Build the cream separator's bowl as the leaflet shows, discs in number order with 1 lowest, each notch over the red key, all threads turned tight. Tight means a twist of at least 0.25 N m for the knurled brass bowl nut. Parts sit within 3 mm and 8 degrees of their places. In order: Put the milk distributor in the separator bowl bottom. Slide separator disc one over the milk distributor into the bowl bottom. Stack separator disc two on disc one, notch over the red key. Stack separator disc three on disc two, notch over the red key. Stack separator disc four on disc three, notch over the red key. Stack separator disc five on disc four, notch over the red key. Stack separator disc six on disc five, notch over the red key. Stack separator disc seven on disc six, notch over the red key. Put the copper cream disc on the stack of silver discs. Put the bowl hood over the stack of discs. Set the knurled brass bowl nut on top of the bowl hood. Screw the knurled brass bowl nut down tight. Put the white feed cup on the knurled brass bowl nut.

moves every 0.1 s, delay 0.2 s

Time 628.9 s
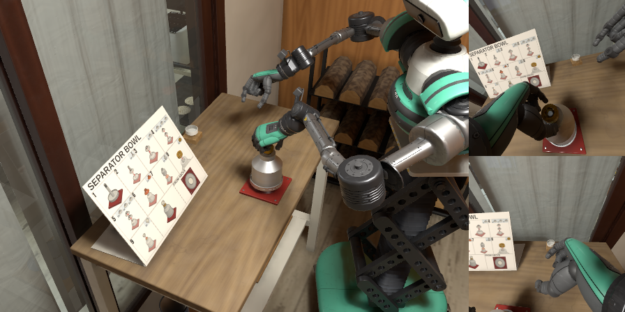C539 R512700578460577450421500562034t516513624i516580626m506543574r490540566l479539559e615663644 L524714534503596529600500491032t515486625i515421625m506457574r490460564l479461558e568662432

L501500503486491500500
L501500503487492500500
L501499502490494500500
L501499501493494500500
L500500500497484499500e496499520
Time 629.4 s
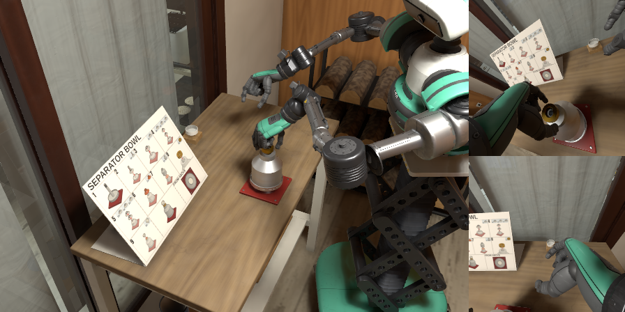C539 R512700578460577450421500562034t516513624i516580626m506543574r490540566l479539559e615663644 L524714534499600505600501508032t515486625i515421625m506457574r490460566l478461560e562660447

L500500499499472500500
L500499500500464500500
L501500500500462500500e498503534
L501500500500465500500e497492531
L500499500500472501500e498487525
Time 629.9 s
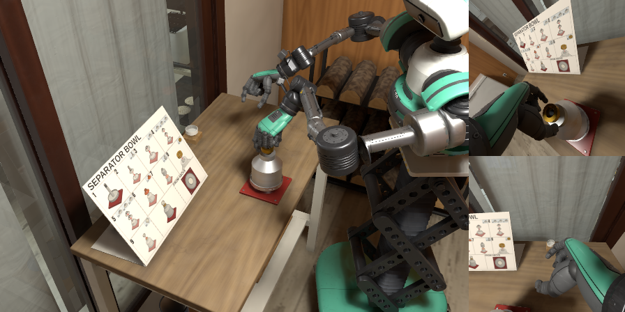C539 R512700578460577450421500562034t516513624i516580626m506543574r490540566l479539559e615663644 L524714534500600501587500550032t515486625i515421625m506457574r490460566l478461560e560662460

L500499500500484500500
hold
hold
hold
hold
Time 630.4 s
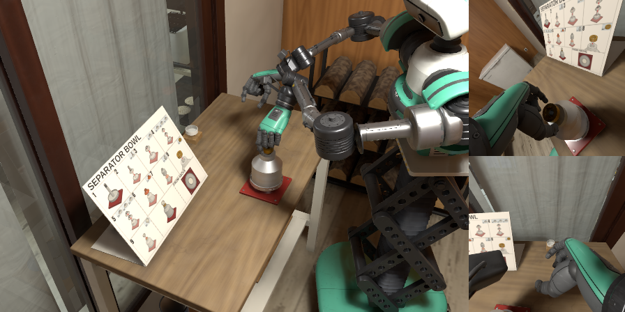C539 R512700578460577450421500562034t516513624i516580626m506543574r490540566l479539559e615663644 L525714534500600500565500576032t515486625i515421625m506457574r490460566l478461560e559659470

hold
L499499502t500495500i500505500e499495503
L498499503e498491505
L499499502499500501500t500495500i500505500e499495504
Lt500495500i500504500
L500499500500500500500t500495500i500504500
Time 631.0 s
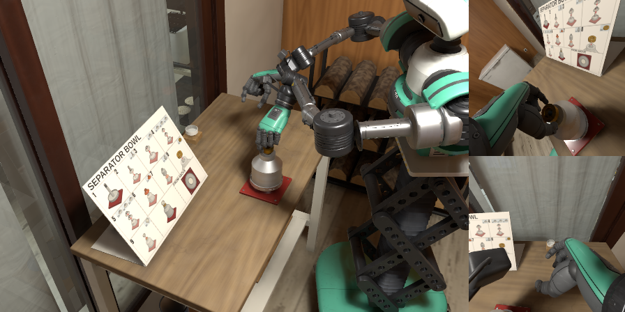C539 R512700578460577450421500562034t516513624i516580626m506543574r490540566l479539559e615663644 L524714535499600500565501576025t515481625i515426625m506457574r490460566l478461560e558657471

Lt500495500i500504500
Lt500498499i501502500
Lt500492498i501507499m500500498r500500499l501500499
Lt500487497i501513497m500500497r500500497l501500497
L500500499500504500500t500485497i501515497m500500497
L501500499500508500500t501484496i502515496m500500497r500500497l501500497
L501499498500513500500t501483496i502515496m500500497r500500497l500500498
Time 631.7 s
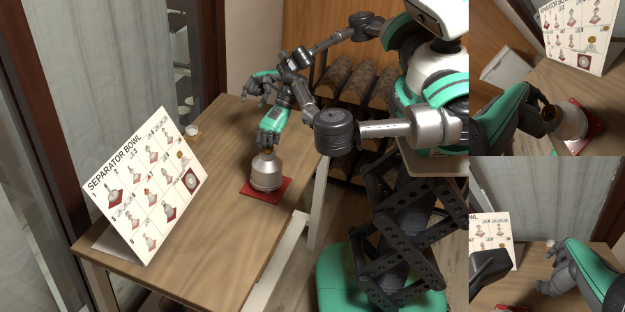C539 R512700578460577450421500562034t516513624i516580626m506543574r490540566l479539559e615663644 L524714535499600500565501576020t515478624i515428625m507457573r490460565l479461558e558657471

L501499498500519500500i502515496m500500497l500500498
L500500498500532499500t499482496i502516496m500500497r500500497l500500498
L499500499499544499500t499480495i502518495m500500497l500499498e500486462
L500500499499550500500t499479494i502519495m500500497r500499497l500499498
L500500498500552499500i502518495m500500497l500499498e506487456
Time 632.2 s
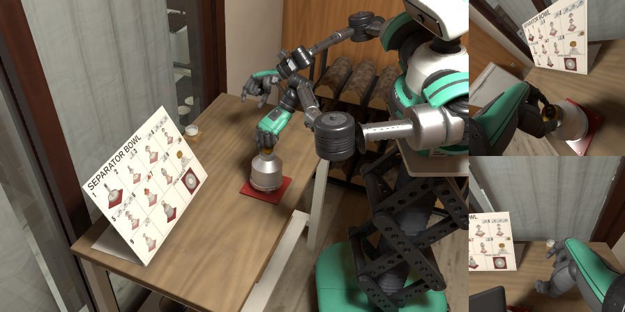C539 R512700578460577450421500562034t516513624i516580626m506543574r490540566l479539559e615663644 L524714535500600500586500551019t517477624i515430625m507457568r490460560l479460555e558655463

L499500498500552499500l500499498
L499501498500552499500t498480495m500499498r499499498
L499501498500552500500e511492467
L499501498500551499500e508485478
L498501498500546499500m500499499r500498499
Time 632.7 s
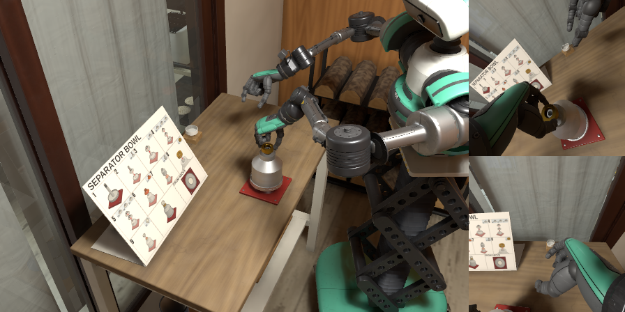C539 R512700578460577450421500562034t516513624i516580626m506543574r490540566l479539559e615663644 L525714535500600499592499460019t517477624i515430625m507456564r490459557l478459552e561649442

L498501498501540500500
L497500498501537500500
L497501499500537499500
L498501500500538499500e498530510
L498501500500541499500t496480494i503519495
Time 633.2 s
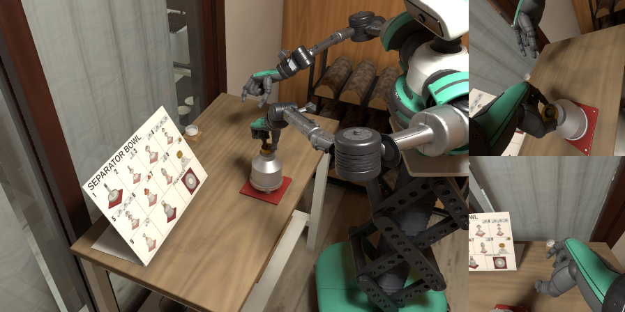C539 R512700578460577450421500562034t516513624i516580626m506543574r490540566l479539559e615663644 L525714535499600499527499404020t518477624i515430625m507455562r490457556l478459551e563648437

L498501499500547499500
L498501500500551499500
L498501501500552499500
L498501501499552499500
L499500501499552499500e495491562
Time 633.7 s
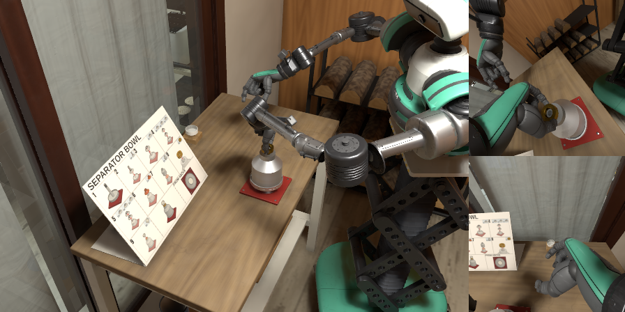C539 R512700578460577450421500562034t516513624i516580626m506543574r490540566l479539559e615663644 L525714534499600500456499410020t517477624i515430625m507455562r490457556l478459551e561658448

L499500501499547500500
L499499502499537500500
L500499502499524500500
L500499502499511500500
L500499502500503500500
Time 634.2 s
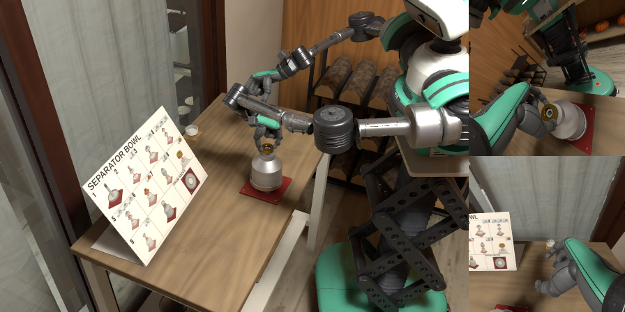C539 R512700578460577450421500562034t516513624i516580626m506543574r490540566l479539559e615663644 L525714534500600500403500475020t516477624i515429625m507455562r490457556l478459551e559656475

hold
hold
L500500502500499500500t499490498i501510498
L500501501500497500500t501500500i500501500
L500502501500491501500t500501500i500499500
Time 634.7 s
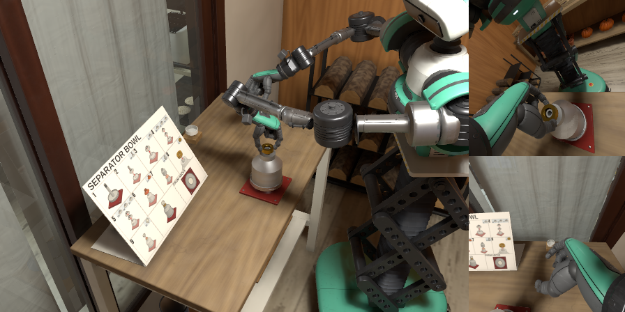C539 R512700578460577450421500562034t516513624i516580626m506543574r490540566l479539559e615663644 L525714534500600500401500484020t516477624i515429625m507455562r490457556l478459551e559656479

L501503501500482501500t500501500i500499500e496500478
L500503500500468500500t500501500i500498500
L500501499501455500500t500502500i500498500
L501500499501449501500t500502500i500498500e503503439
L501499499501448501500
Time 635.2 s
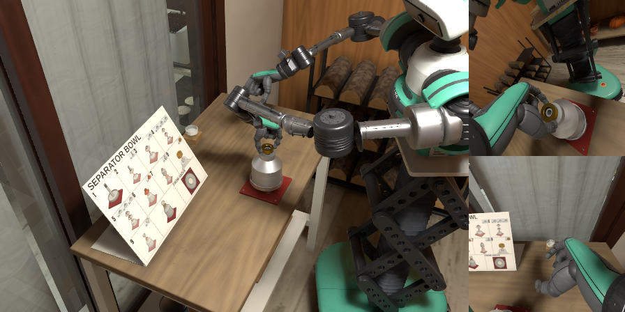C539 R512700578460577450421500562034t516513624i516580626m506543574r490540566l479539559e615663644 L525716534499600499414499450024t516480624i515427625m507455562r490457556l478459551e558656470

L500499500502447501500e510494448
L500499501502448501500t500501500m500501503r500502502l500501502
L500499501502453501500m500501504r500502504
L500499501502459500500m500501504e506480479
L500499500501461500500i500499500m500501505r500501504l500500502
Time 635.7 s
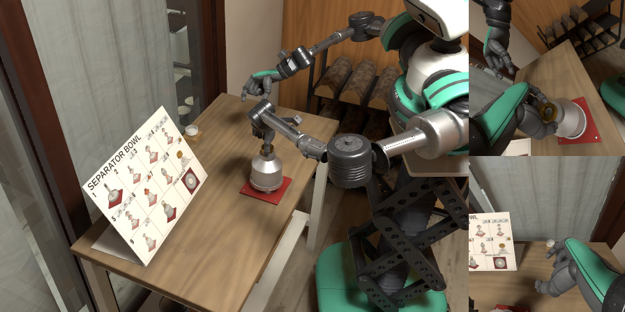C539 R512700578460577450421500562034t516513624i516580626m506543574r490540566l479539559e615663644 L525715534499600499491499400027t516482624i515425625m507455564r490458557l478459552e562655442

L500499500501462500500m500500506r500501504e502486493
L501500501501463500500m500500506r500501504l501502503
L500499501500460500500t499501500r500500504l501502503
L499499500500456501500m500500502r500500502l501501503
L499499501500452501500m500500501r500500502
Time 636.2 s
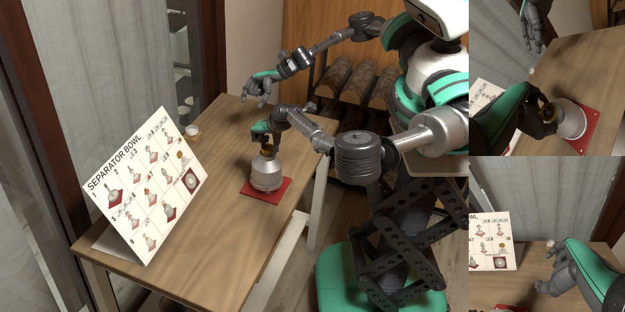C539 R512700578460577450421500562034t516513624i516580626m506543574r490540566l479539559e615663644 L525715534500600500558500419027t516482624i515424625m507456572r490460563l478461556e564647435

L499499501500450501500l500500502e490508529
L499499501500448501500
L498499500500447501500e490509543
L499499500500447501500
L500500500499447500500
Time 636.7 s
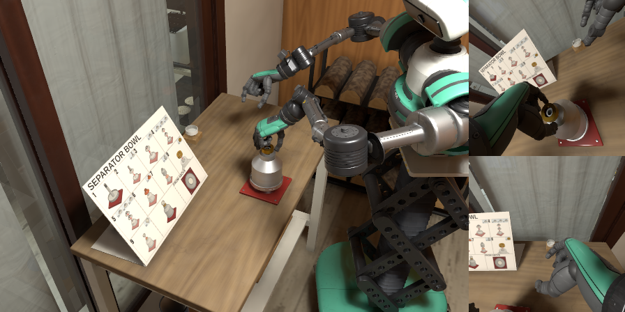C539 R512700578460577450421500562034t516513624i516580626m506543574r490540566l479539559e615663644 L524715534500600501600500495028t515483624i515424625m507456574r490460566l479461559e560651446

L501500500499451500500e499512544
L502500499499461500500
L501500499499473500500e501501524
L501500499499487499500
hold
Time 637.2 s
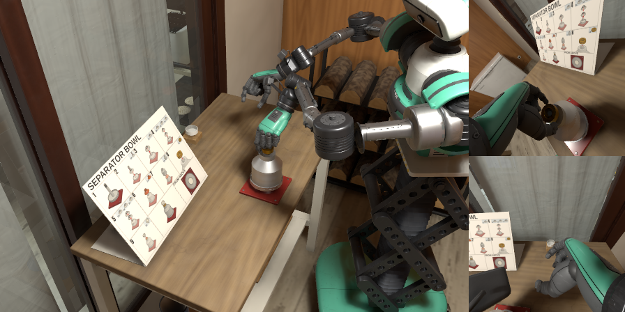C539 R512700578460577450421500562034t516513624i516580626m506543574r490540566l479539559e615663644 L524715534499600500571501571028t515483624i515424625m507456574r490460566l479461559e558657468

L500500500500499500500
L500500500
hold
Lt500495500i500504500
L500499500500501500500e500496498
Lt500495500i500504500e499492500
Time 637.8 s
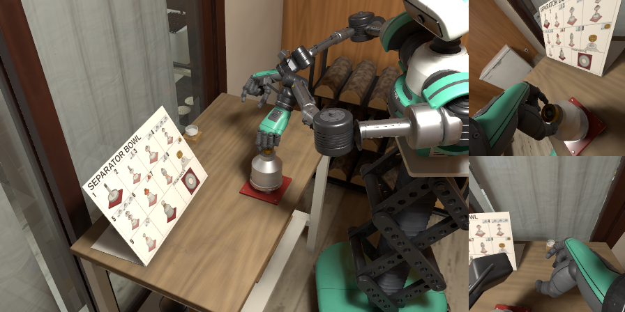C539 R512700578460577450421500562034t516513624i516580626m506543574r490540566l479539559e615663644 L524715534499600500565501576028t515483624i515424625m507456574r490460566l479461559e558656471

L500499499500501500500t500501500i500504500
L500500500500502499500i500504500e499494499
L500500500500503499500t500497500i500501500e499493499
L500500500500506500500t501488498i501509498m500500499r500500498l500499499e499495497
L501500500500512500500t501481496i502516496m500500497r500500497l501500497
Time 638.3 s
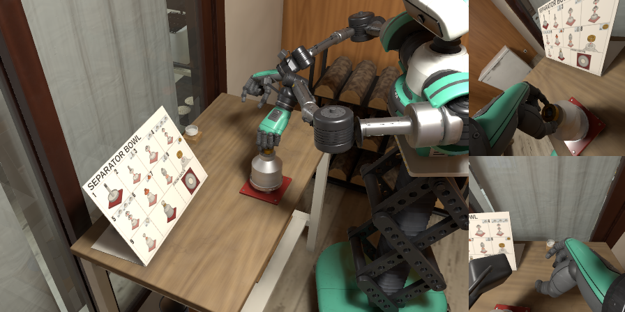C539 R512700578460577450421500562034t516513624i516580626m506543574r490540566l479539559e615663644 L524715534500600500567500574023t515481624i515429625m507456574r490460566l479461559e558654471

L500499500500522500500t501480495i502519495l501499497
L500500500501536499500t500480495i502520495m500500497r500500497
L500500500500547499500t501480495m500500497r500500497l501499498
L501500500500552499500m500500497l500500498
L501500500500553499500m500500497r500500497l500500498
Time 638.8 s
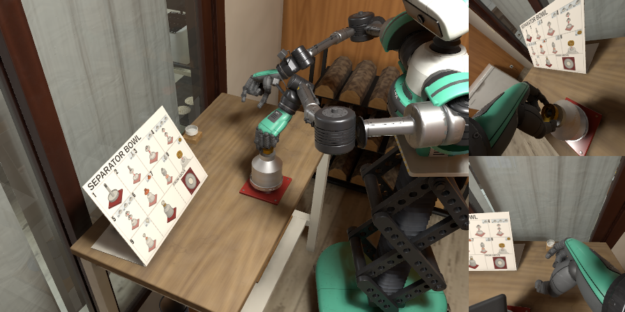C539 R512700578460577450421500562034t516513624i516580626m506543574r490540566l479539559e615663644 L524715534500600500592500539020t515478624i515430625m507456570r490460562l479460556e558649459

L501501499500553499500e510492457
L501501499501552499500t500480495m500500497r500499497l500499498
L502501499501550499500
L502501499501547499500m500500497l500499498e507492482
L501501498500542499500t500481495m500499498r499499499
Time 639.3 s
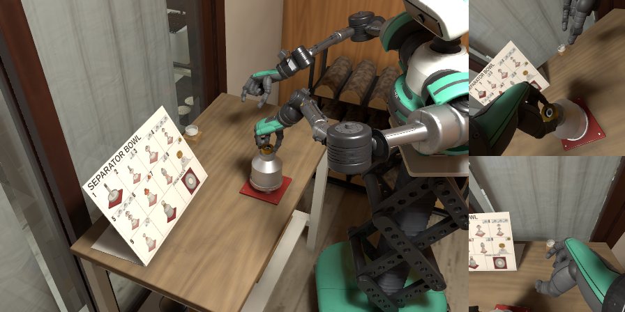C539 R512700578460577450421500562034t516513624i516580626m506543574r490540566l479539559e615663644 L525715535500600499589499454020t516478624i514430625m507456566r490460559l479460553e562646441

L500501498500537499500
L500501499500535499500
L500501499500536499500r500499499l500499499
L501501499500537499500e499532507
L501502499500539498500
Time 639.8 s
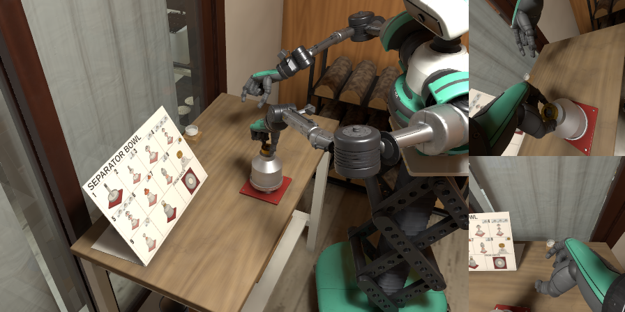C539 R512700578460577450421500562034t516513624i516580626m506543574r490540566l479539559e615663644 L525715534499600499533499406020t515477624i514429625m507455563r490458557l478459551e563645436

L500502498499545498500
L500501499499551499500
L501501499499553499500
L500501499499554499500
L500501499499554500500e495493562
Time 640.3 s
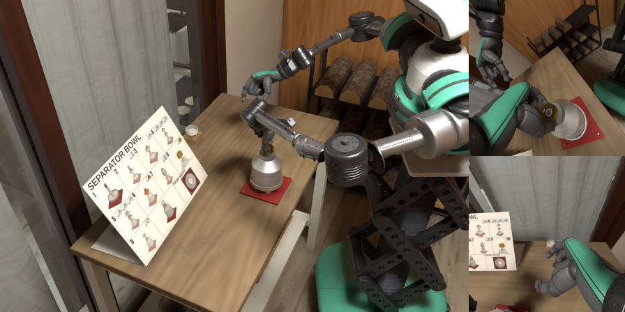C539 R512700578460577450421500562034t516513624i516580626m506543574r490540566l479539559e615663644 L525715534500600500456500410020t515477624i514429625m507455563r490458556l478458551e561658448

L500500499499550500500
L500499499499540500500
L500499499499528500500
L501499499499515501500
hold
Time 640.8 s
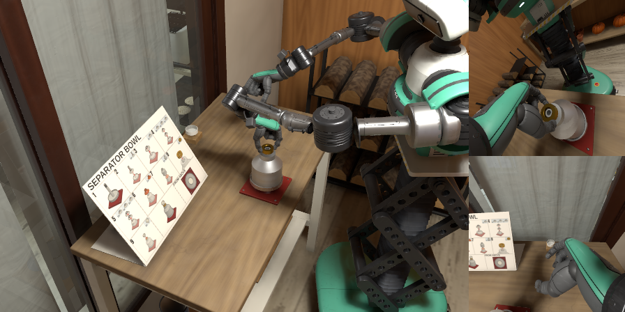C539 R512700578460577450421500562034t516513624i516580626m506543574r490540566l479539559e615663644 L525716534501600501402501479020t514478624i514429625m507455563r490458556l478458551e559656477

hold
hold
L500499499500498500500t500487497i502513497
L500499499500496500500t500497500i500503500
L500500499500490501500t500501500i500499500
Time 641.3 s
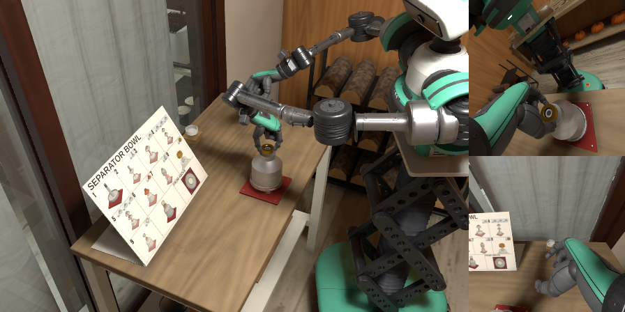C539 R512700578460577450421500562034t516513624i516580626m506543574r490540566l479539559e615663644 L525716534500600500400500492020t514478624i514430625m507455563r490458556l478458551e560656481

L500500500500482501500t501501500i500499500e496498479
L500501500500468501500t501501500i500498500
L500501500500455500500t501502500i500498500
L501501500501448500500t501504500i500496500e502504437
L501499500501446501500t500503500
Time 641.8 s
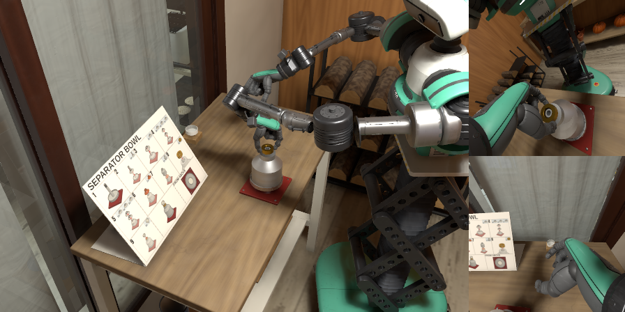C539 R512700578460577450421500562034t516513624i516580626m506543574r490540566l479539559e615663644 L525716534499600499407499464024t513480624i514428626m507455563r490458556l478458551e559656472

L501499500501446501500m500501502r500501502l500501501e509495444
L500499501502447501500t501500500m500501506r500501504l500502504
L500499501502452501500i501500500m500502507l501502506e509482465
L500498501502457501500t501499500m500500506r500501506l500500504e506473477
L500498501501461500500m500500505r500501505l500500502
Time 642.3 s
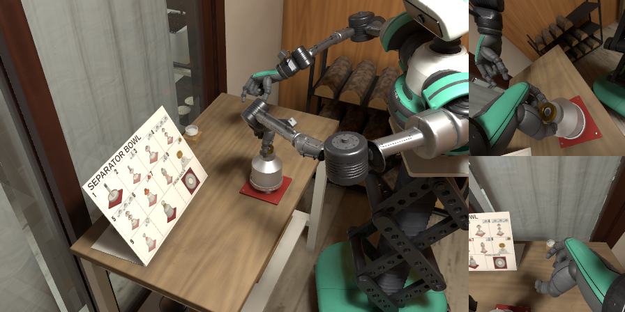C539 R512700578460577450421500562034t516513624i516580626m506543574r490540566l479539559e615663644 L525716534500600499477499403028t514484624i514424626m507456566r490459558l478459552e562655443

L500499501501463500500r500501505l500500502e501470496
L500499500501465500500r500500502
L501499500500465500500m499500501r500500502
L500499501500462500500l501500501e497497508
L499499501500458501500
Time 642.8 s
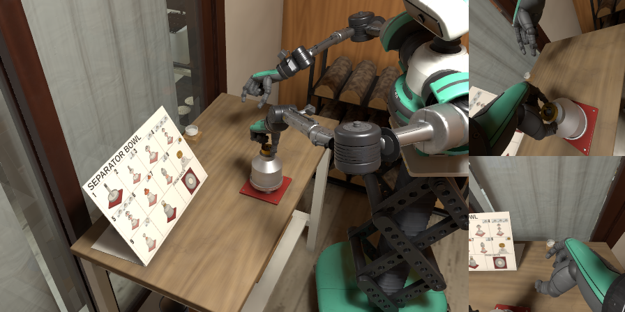C539 R512700578460577450421500562034t516513624i516580626m506543574r490540566l479539559e615663644 L525716534500600500552499415027t515483624i515424626m507457573r490460565l478460558e563640437

L499499501500454501500l500500501e492506522
L498499501500449501500l500501501
L498499501500447501500e490508538
L499500501500446501500
L500500500500446500500e494511546
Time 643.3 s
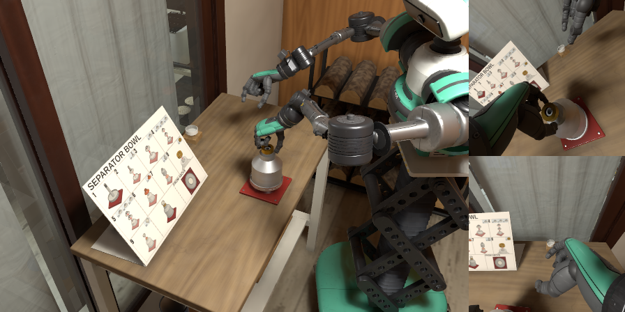C539 R512700578460577450421500562034t516513624i516580626m506543574r490540566l479539559e615663644 L525716534500600500596500472027t515483624i515424626m506457574r490460566l478460559e560642445

L501500500500446500500
L500499500499454500500
L501501500499465499500e501511530
L501500499499479499500
L501499499499491500500
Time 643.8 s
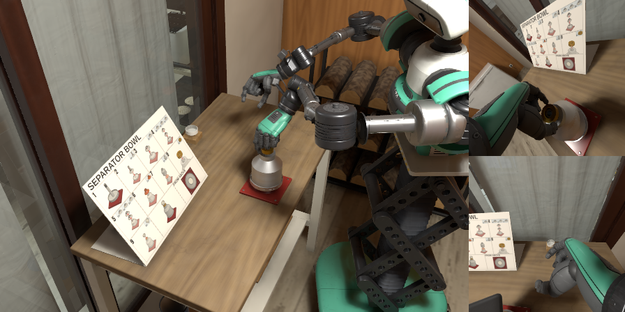C539 R512700578460577450421500562034t516513624i516580626m506543574r490540566l479539559e615663644 L524715534499600501579500561027t515483624i515424626m506457574r490460566l478461559e558649467

hold
L501500500
hold
hold
hold
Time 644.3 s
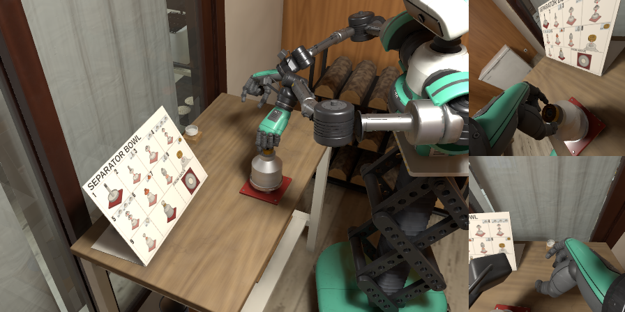C539 R512700578460577450421500562034t516513624i516580626m506543574r490540566l479539559e615663644 L524715534500600500566500575027t515483624i515424626m506457574r490460566l478461559e558650472

L500501500
hold
L500500500
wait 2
Lt500496500i500504500
Lt500495500i500506500
L500499500500501500500
Lt500501500i500506500
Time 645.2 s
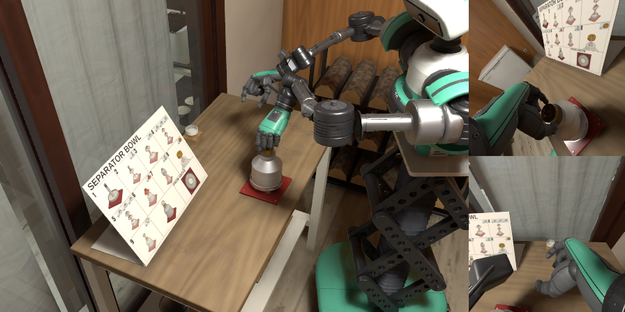C539 R512700578460577450421500562034t516513624i516580626m506543574r490540566l479539559e615663644 L524716534500600500566500575026t515482624i515424626m506457574r490460566l478461559e558650472

L500500500500502500500t500497499i500504499
L500500500500505500500t501489498i501511497m500500498r500500498l501500499
L500499500500510500500t501481496i502517495m501500497r500500497l501500497
L500499500500518500500t501480495i502520494m501500497
L500499500500532499500t501480495m500500497r500500497l501500497e499488473
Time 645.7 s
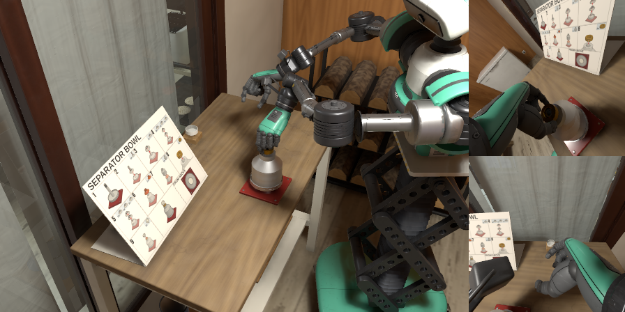C539 R512700578460577450421500562034t516513624i516580626m506543574r490540566l479539559e615663644 L524716534500600500570500571021t515479624i515430625m506457573r490460565l479461559e558650470

L500499500500545499500m500500497r500500497
L501500500500551499500m500500497r500500497l500500498e503486456
L501500500501553500500m500500497r500500497l500500498
L501500500501553500500e509490456
L501500500500552499500t500480495m500500497r500499497l500499498
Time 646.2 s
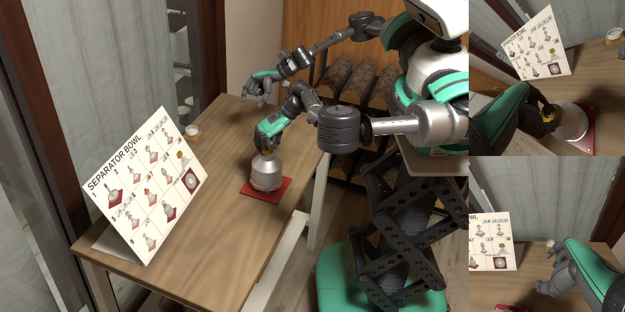C539 R512700578460577450421500562034t516513624i516580626m506543574r490540566l479539559e615663644 L524716535500600500600500507020t516478624i514430625m507457568r490460561l479461554e559644452

L501500499500549499500
L502500499501546499500e507486482
L501500499501541499500m500499498r499499499l500499499
L500500499500536499500
L500500499500532500500
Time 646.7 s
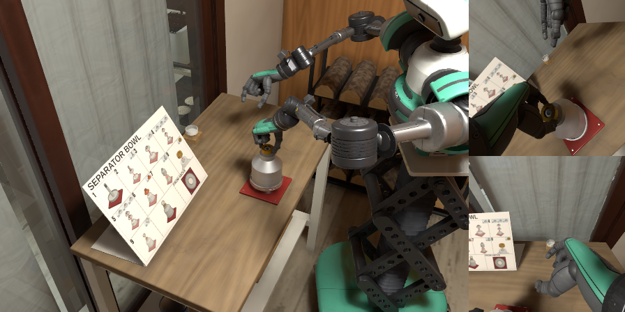C539 R512700578460577450421500562034t516513624i516580626m506543574r490540566l479539559e615663644 L525716535500600499572499431019t516477624i514430625m507457564r490459558l479460552e562639439

L500500499500532500500t499481496m500499499r500499499l500499499
L500501499500535499500e500539498
L501501499500537499500e500549503
L501501499500541499500t499481495r500499499
L500501499500548499500
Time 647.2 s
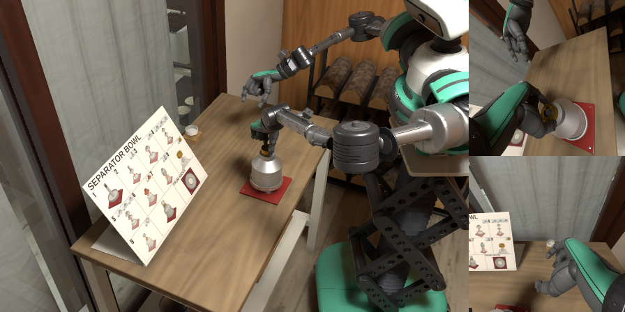C539 R512700578460577450421500562034t516513624i516580626m506543574r490540566l479539559e615663644 L525716535499600499516499401020t515478624i514430625m507455562r490458557l478458551e563645438

L500501499499552499500
L500501499499553499500
L500501499499553500500e493499558
L500500499500553500500
L500499499499548500500
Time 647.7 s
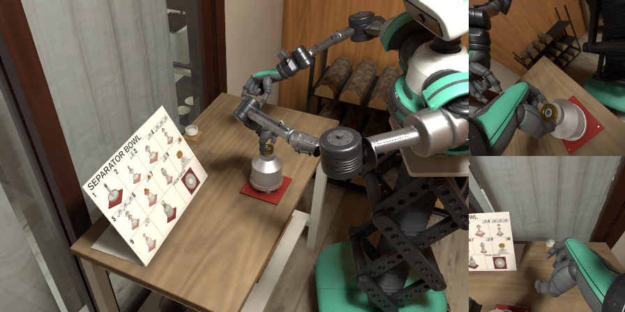C539 R512700578460577450421500562034t516513624i516580626m506543574r490540566l479539559e615663644 L525716534500600500428500431020t514478624i514430625m507455562r490457556l478458551e559658461

L500499500499537500500
L500499500499524500500
L500499500499511501500
hold
hold
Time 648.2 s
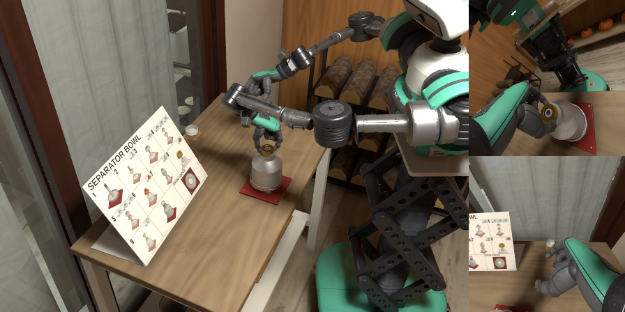C539 R512700578460577450421500562034t516513624i516580626m506543574r490540566l479539559e615663644 L525716534501600501401501488020t514478624i514430625m507455562r490457556l478458551e560656481

hold
Lt500490498i502510498
L500499500500497500500t500501500i500501500
L500500500500490500500i500499500
L501500500500482500500t500501500i500499500e496499478
